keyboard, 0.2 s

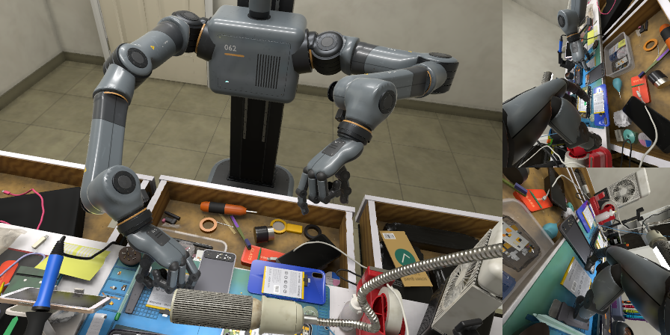R -130 637 327, -7 88 -47, 96 -7 -26, 34, tips 17 12 114, 27 80 114, 6 44 75, -13 40 67. L 180 511 454, 18 90 -39, 91 0 42, 47, tips 17 -3 123, 27 -90 124, 6 -44 75, -13 -40 67. Camera 767, 4 68 73, 100 -6 0

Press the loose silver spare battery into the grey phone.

R> f3 thumb 0 -3 -2 index 0 3 -2
